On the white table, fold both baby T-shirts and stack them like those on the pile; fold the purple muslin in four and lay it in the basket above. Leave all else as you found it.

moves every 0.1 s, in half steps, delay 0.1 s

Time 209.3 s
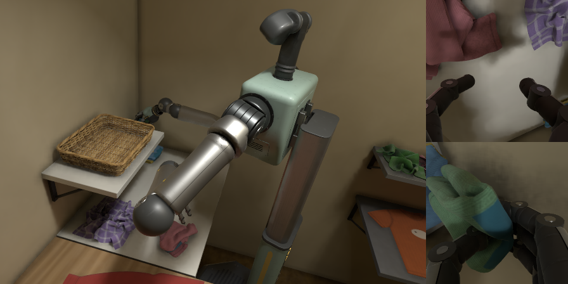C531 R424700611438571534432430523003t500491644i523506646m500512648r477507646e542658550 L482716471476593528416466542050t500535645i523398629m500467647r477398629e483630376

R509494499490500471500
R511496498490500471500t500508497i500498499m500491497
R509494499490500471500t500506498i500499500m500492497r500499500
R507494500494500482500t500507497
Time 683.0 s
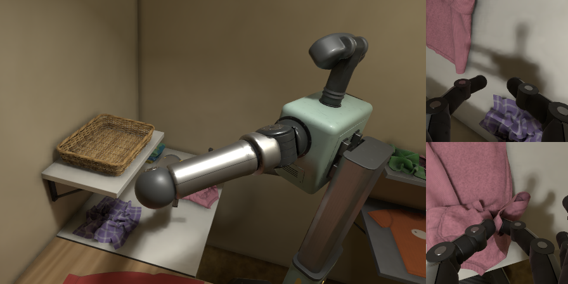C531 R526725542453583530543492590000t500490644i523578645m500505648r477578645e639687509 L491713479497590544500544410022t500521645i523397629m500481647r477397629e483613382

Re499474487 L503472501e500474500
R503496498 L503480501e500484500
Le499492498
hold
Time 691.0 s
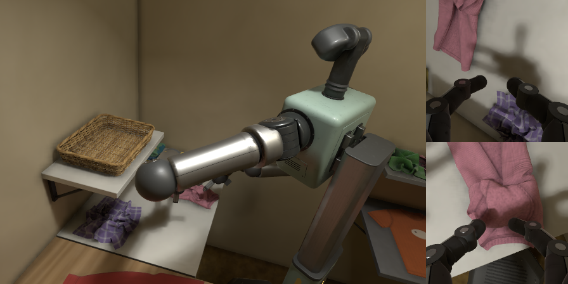C531 R526728521455587521553506585025t500478645i523603629m500520646r477603629e641681513 L491708480497590544500544410022t500521645i523397629m500481647r477397629e483608382

R535476533511486507500e549496518
R533480529510488506500e546496512
R523486519506492503500e528496509
Re508498502
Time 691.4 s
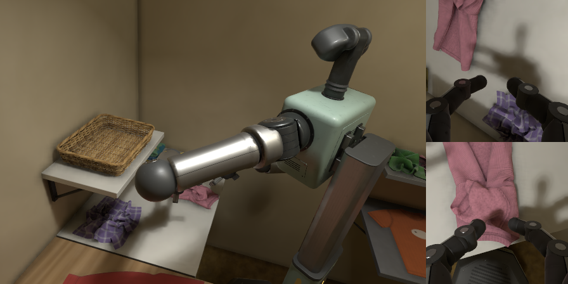C531 R533723527449583523543501590025t500478645i523603629m500520646r477603629e652680517 L491708480497590544500544410022t500521645i523397629m500481647r477397629e483608382

hold
hold
hold
Rt500493503i500496504m500507503r500496504
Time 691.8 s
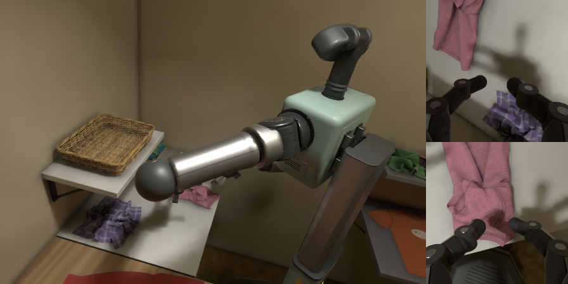C531 R533723528449583523542501591025t500478645i523603629m500520646r477603629e653680518 L491708479497590544500544410022t500521645i523397629m500481647r477397629e483607382

Rt500478505i500487510m500521504r500487510
Rt500458503i500479515m500540503r500478515
Rt500457499i500479513m500542499r500479513
Rt500465495i500482509r500483509
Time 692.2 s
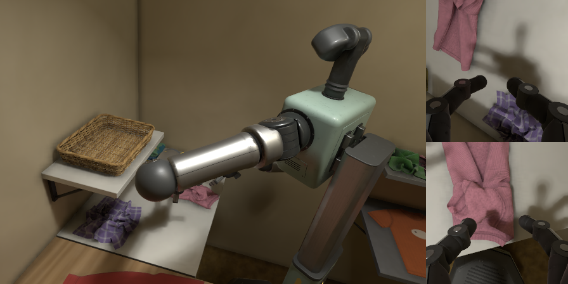C531 R533723528449583523542501591062t500460650i523592638m500540651r477591638e653680518 L491708480497590544500544410022t500521645i523397629m500481647r477397629e483607382

Rm500518495
Rt500489496m500509497
hold
hold
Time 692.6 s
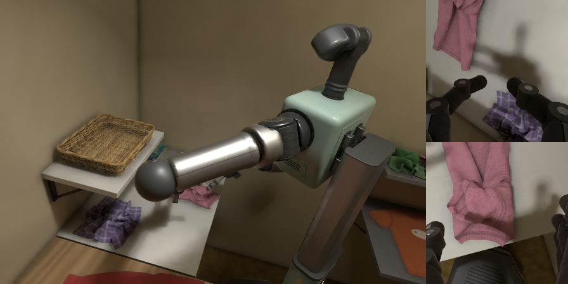C531 R533723528449583523542501591126t500427646i523575647m500572647r477575647e653680518 L491708480497590544500544410022t500521645i523397629m500481647r477397629e483607382

Rr500499500 Lt500508503i500504503m500492502r500504503
Lt500526506i500513510m500475505r500513510
Lt500541504i500521514m500462503r500522515
Lt500545499i500524514m500455498r500524514
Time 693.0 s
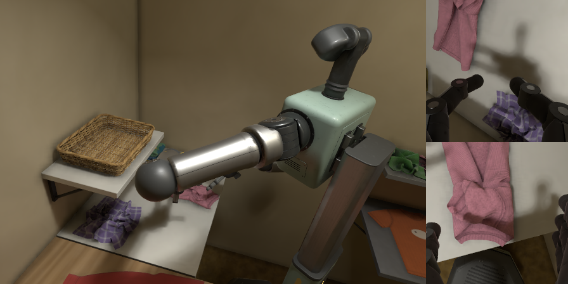C531 R533723528449583523542501591126t500424645i523574647m500574647r477574647e653680518 L491708480497590544500544410038t500528648i523402633m500472649r477402632e483607382

Lt500534495m500467495r500518509
hold
Lt500511496
hold
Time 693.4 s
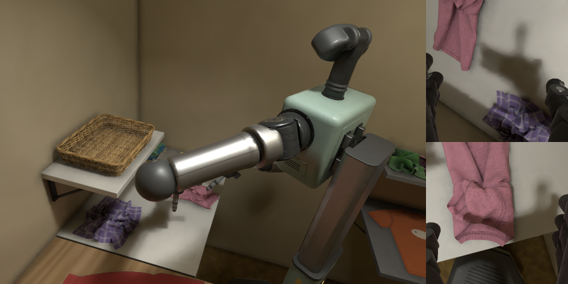C531 R533723528449583523542501591126t500424645i523574647m500574647r477574647e653680518 L491708480497590544500544410124t500570647i523424646m500429648r477425646e483607382

hold
R504500500503498501500 Lt500502499
R504502500505492501500e503500498
R505504497509484499500e506502490
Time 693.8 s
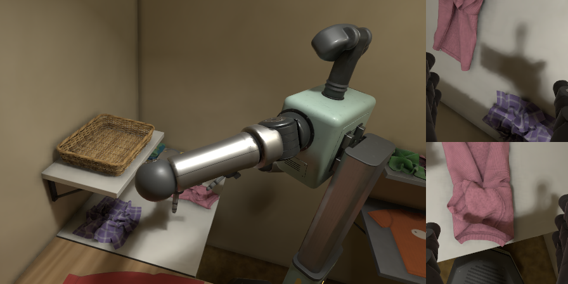C531 R534723528448582523541500591126t500424645i523574647m500574647r477574647e653680518 L491708479497590544500544410126t500576645i523425647m500426647r477426646e483607382

R509508495515478498500e509500488
R509508495521472500500e516500491
R510512494524464498500e519498489
R512514493529458497500e523498487
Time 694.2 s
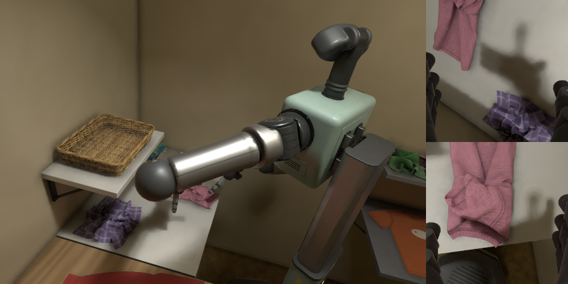C531 R534724527445580524526490596126t500424645i523574647m500574647r477574647e656680516 L491708480497590544500544410126t500576645i523425647m500426647r477426646e483607382

R514516492533454497500e526498485
R516516488537450497500e529498483
R516514488540448498500e529496483
R518514487543450498500e529494483
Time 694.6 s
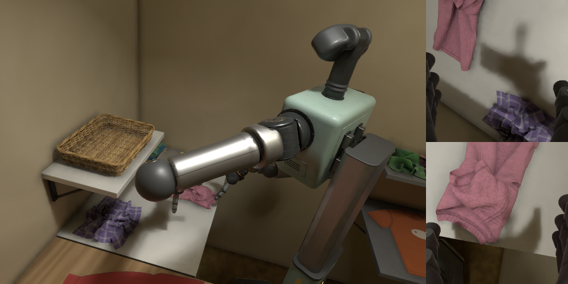C531 R537728526439576523493466594126t500424645i523574647m500574647r477574647e662679513 L491708480497590544500544410126t500576645i523425647m500426647r477426646e483608382

R519514485545448497500e531494482
R519512485545450497500e530494485
R520510486543454498500e529494486
R522508485543458498500e527492487
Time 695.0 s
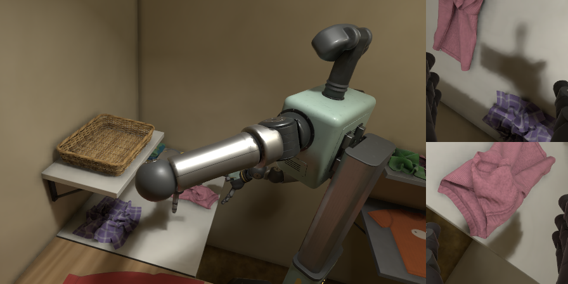C531 R540731523432570523461439569126t500424645i523574647m500574647r477574647e668678510 L491708479497590544500544410126t500576645i523425647m500426647r477426646e483607382

R520506486538462499500e524492486
R516506488534468499500e519494489
R515506489530474499500e516496491
R511502491522480499500e512496493
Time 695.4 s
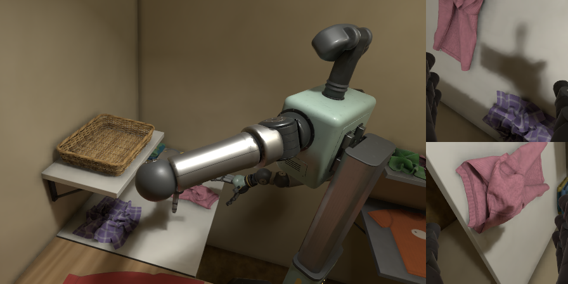C531 R543732520427564523444424535126t500424645i523574647m500574647r477574647e674676507 L491708480497590544500544410126t500576645i523425647m500426647r477426646e483607382

R510500494516486500500e509496495
R507498496509492499500e505498497
R503500498e502500499
hold
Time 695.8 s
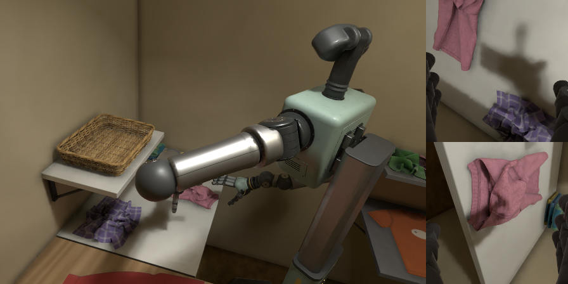C531 R545733518425562523441421518126t500424645i523574647m500574647r477574647e676675506 L491708480497590544500544410126t500576645i523425647m500426647r477426646e483607382

hold
R503498501501500502500
R503500501t500502500i500498500m500498500r500498500 L502500503t500498500i500502500m500501500r500502500
R502504499t500506500i500495500m500495500r500495500 L501506522496504500500t500494500i500506500m500505500r500506500
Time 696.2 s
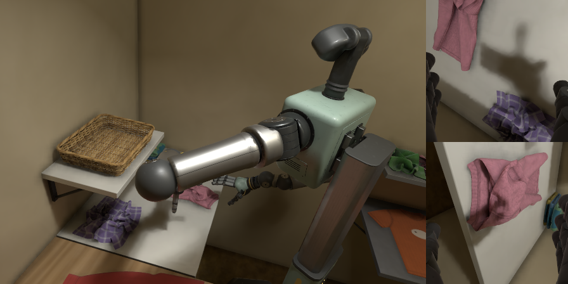C531 R545733518424561523441421517126t500424645i523574647m500574647r477574647e676676506 L491708480497590544500544410126t500576645i523426647m500426647r477426646e483608382

R500508500 L502512543490506503500t500491500i500509500m500508500r500509500
R497510502t500505500i500496500m500496500r500496500 L502516555489508504500t500490500i500510500m500510500r500510500
R498510504t500501501i500501500m500501500r500501500 L503518556489508504500t500490500i500510500m500510500r500510500
R498510501t500507502i500496501m500496501r500497501 L501516553488508503500t500492500i500510500m500510500r500510500
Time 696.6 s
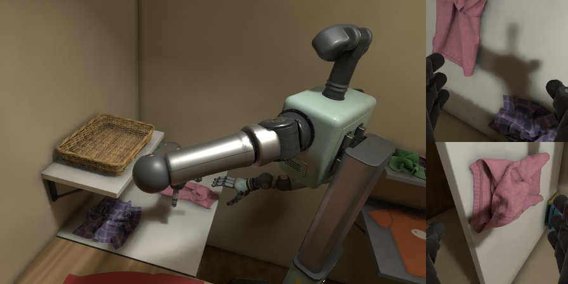C531 R544735519424561523441421518119t500431645i523568647m500568647r477568647e675676506 L491711489498592538495538408111t500566645i523437647m500437647r477437647e479611392

R499510498t500499500i500499500m500499500r500499500 L502514552488508503500t500494500i500511500m500510500r500511500
R499510498t500501500i500499500m500499500r500499500 L502516552489508504500t500494500i500511500m500510500r500511500
R500510500t500511502i500495501m500495501r500495501 L502518552489506504500t500494500i500510500m500510500r500505500
R500510500t500499499i500500499m500500499r500501499 L501516553489506504500t500493500i500504500m500504500r500505500
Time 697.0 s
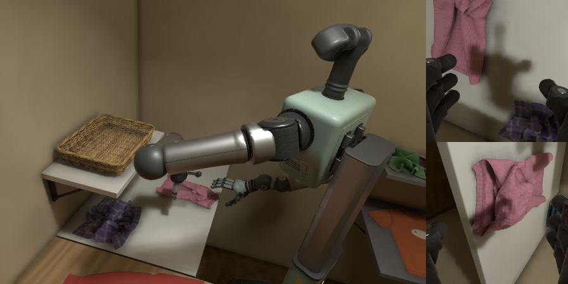C531 R543738519424561523441421517117t500432646i523567647m500567647r477567647e674676505 L490715500498595530489530405091t500558646i523450647m500449647r477450647e476616410

R500512500500498500500t500501500i500499500m500500499r500500499 L502516555489508504500t500492499i500503499m500504499r500504500e500506588
R500512500t500508501i500496501m500496501r500496501 L502516552489508504500t500500499i500501500m500501500r500502500
R499510503t500499499i500500499m500499500r500500499 L502516552489508504500t500490500i500508500m500508500r500507500
R498510501t500496498i500501499m500501499 L502516552489508504500t500500499i500501500m500501500r500501500
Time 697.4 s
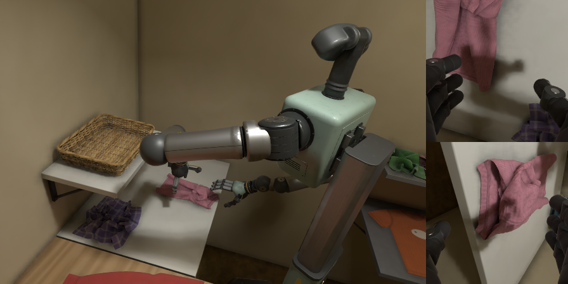C531 R542740519424562522441421517108t500438647i523564648m500564647r477564647e673677506 L490720511497598522482521404081t500553645i523454647m500453647r477453647e476618428

R498510501m500503499r500502499 L502518552489508504500t500496500i500499500
R497512499t500496499 L504524546488504503500
R496514500 L506528543489502502500t500498500
R494516501 L508532542491502501500
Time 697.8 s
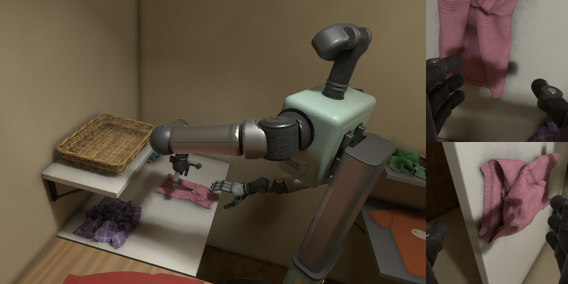C531 R542743519424561522441421517115t500433645i523565647m500566647r477566646e671677506 L490725522495599513478512403076t500549645i523454647m500455647r477454647e480620445

R494516501 L505534541491502501500
R494516501 L506534543491502501500
R494516501 L506532543491502501500
R494516501 L508532542491502501500
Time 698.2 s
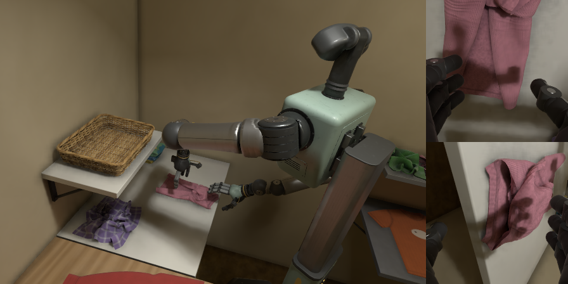C531 R540747520424561522441421517116t500432645i523565646m500566647r477566646e668678505 L491733531496600506476505403076t500548645i523454647m500455647r477454647e488624460

R496514500 L508528537491502501500
R498508501 L506516522
hold
hold
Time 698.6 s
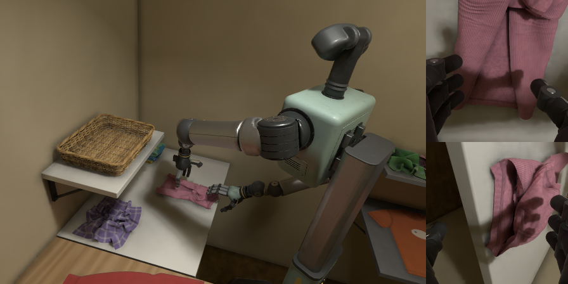C531 R539750520424561522441421517116t500432645i523565646m500566647r477566646e666679505 L492738538496600501475500403076t500548645i523454647m500455647r477454647e499628474

L500498496
hold
hold
R500506500 L502506499
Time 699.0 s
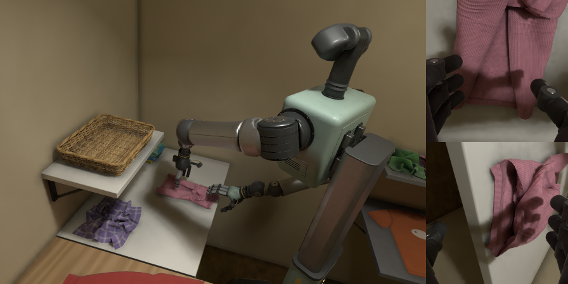C531 R539749520424561522441421517116t500432645i523565646m500566647r477566646e666678505 L491738537496600501475500403076t500548645i523454647m500455647r477454647e499628473

R497514499 L501514497
R497516499 L502516496
R497516499 L501516497
R496516500 L502518496
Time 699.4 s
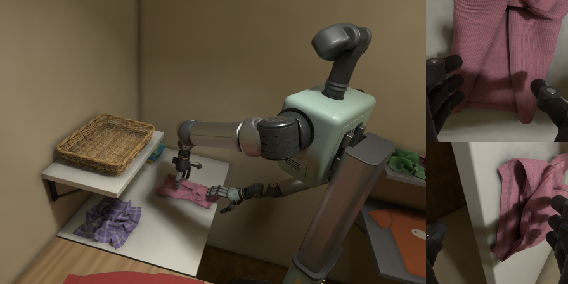C531 R538753520424561522441421517116t500432645i523565646m500566647r477566646e665679505 L491741537495600501475500403076t500548645i523454647m500455647r477454647e500629474

R496518500 L502518496
R497516499 L502516496
R499518498500502500500 L501516497501500502500
R497518499 L501516497
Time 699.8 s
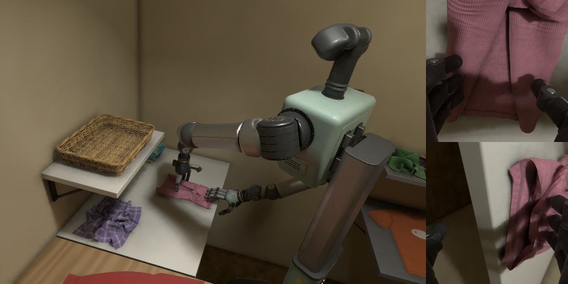C531 R537756520424561522441421517116t500432645i523565646m500566647r477566646e662679505 L491745537495600501475500403076t500548645i523454647m500455647r477454647e502632475

R497514499 L501516495
R500508500
R500502500
hold
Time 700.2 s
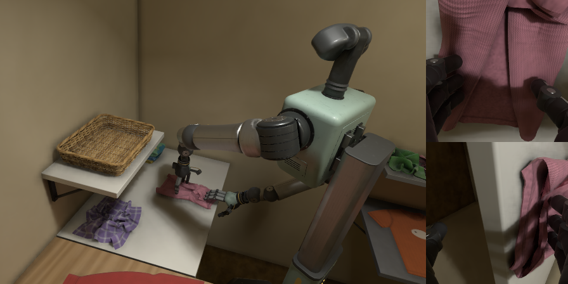C531 R536759520424561523441421518116t500432645i523566646m500566647r477566646e660680504 L491748536495600502475500403076t500548645i523454647m500455647r477454647e504633475

L502498499
hold
R502500499 L502500499
R502502499
R502502499 L502502499
R501502497 L501502497
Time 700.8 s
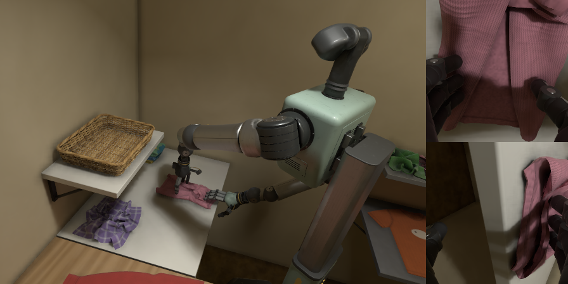C531 R536760521424561523441421518116t500432645i523566646m500566647r477566646e659680504 L491748537495600502475500403076t500548645i523454647m500455647r477454647e504634475

R501502497 L502502496
R500502500 L501502497
R500502500 L501502497
R502502499 L503502498
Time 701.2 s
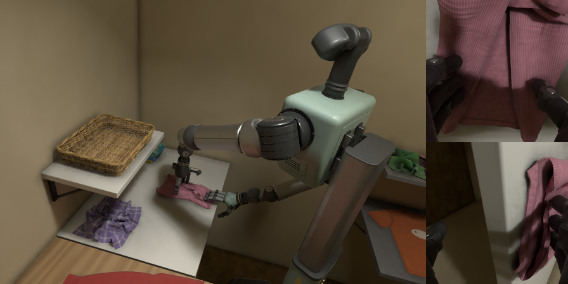C531 R536760521424561523441421518116t500432645i523566646m500566647r477566646e659680504 L491749537495600502475500403076t500548645i523454647m500455647r477454647e505634476

R502502499 L502502496
R502504499 L501502497
L501502497
hold
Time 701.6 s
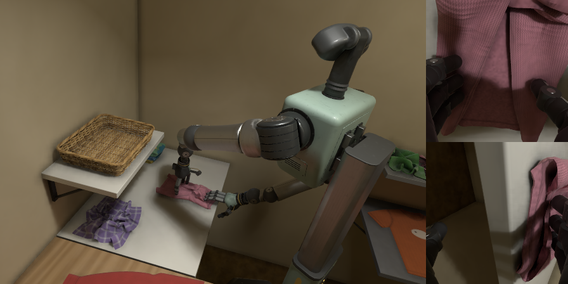C531 R536761521424561523441421518116t500432645i523566646m500566646r477566646e659680504 L491750537495600502475500403076t500548645i523454647m500454647r477454647e505635476

L501502497
Lm500499500
Ri500499501
hold
Rm500499500
Li500501500
Rr500499501
hold
Ri500498500
Rm500499501 Lr500499500
R502502499r500498500
hold
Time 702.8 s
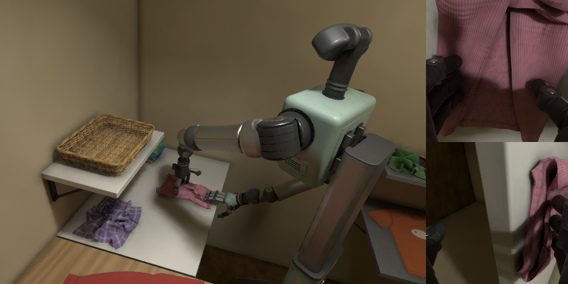C531 R536761521424561523441421518116t500432645i523566647m500566647r477567647e659680504 L491750537495600502475501403076t500548645i523454646m500454647r477454647e505635476

R499500498
R499500498
Rm500498500
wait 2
Ri500498501
R504500500500498500500
R507500500500496500500r500500499
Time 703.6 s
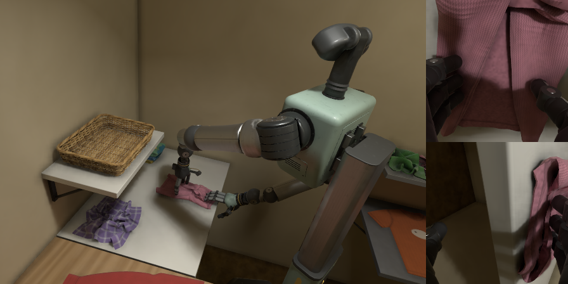C531 R536762520424561523441421518116t500432645i523566646m500566646r477565647e658680504 L491750537495600502475501403076t500548645i523454646m500454647r477454647e505635476

R510502501500496500500
R513502502500496500500i500497501m500498501
R513500502500494500500r500500501
R513500502r500500501
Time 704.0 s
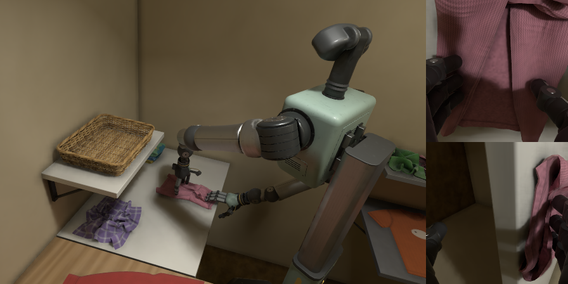C531 R538762521423561521441421516117t500432645i523567647m500567646r477566646e660680506 L491750537495600502475501403076t500548645i523454646m500454646r477454647e505635476

R511502503501496497500
R510502501501494497500m500497500
R510500501500494500500i500496500
R512500500500496500500
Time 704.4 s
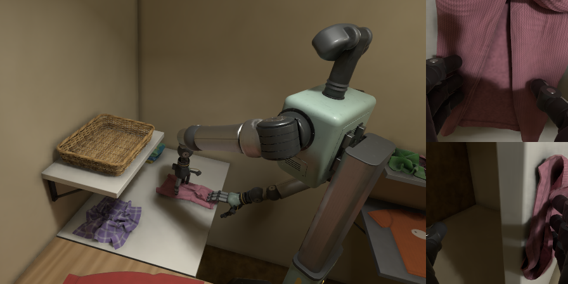C531 R540762521423561518440421514117t500432645i523567647m500567647r477567646e662679508 L491750537495600502475501403076t500548645i523454646m500454646r477454647e505635476

R513502502500496500500
R513502502500494500500m500497501
R512502500
R512500500499496498500i500496501
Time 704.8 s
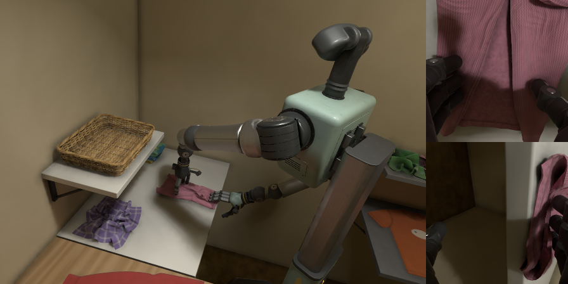C531 R542762522422561515440421511116t500432645i523566646m500566646r477567647e665679510 L491750537495600502475501403076t500548645i523454646m500454646r477454647e505635476

R509500499 L502500496i500500501
Lm500499501
Ri500497501r500499500
hold
Ri500498501
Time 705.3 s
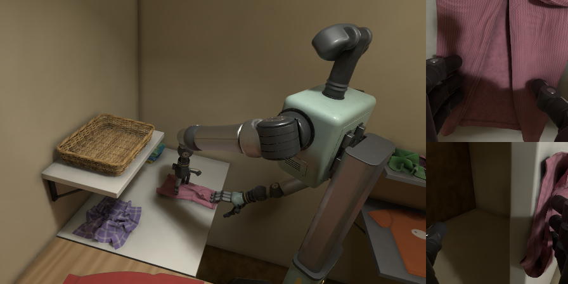C531 R544762522422561513440421511117t500432645i523565646m500567646r477566647e666678511 L491750537495600502475501403076t500548645i523454647m500454647r477454647e505635476

Li500501500
Ri500498501
Ri500498501 Lm500500499
Rm500496501
Rm500496502 Lr500501500
Ri500498501 L501502497498500501500
Li500500499
Ri500499501 L502500496
R500500500502498499500m500495501
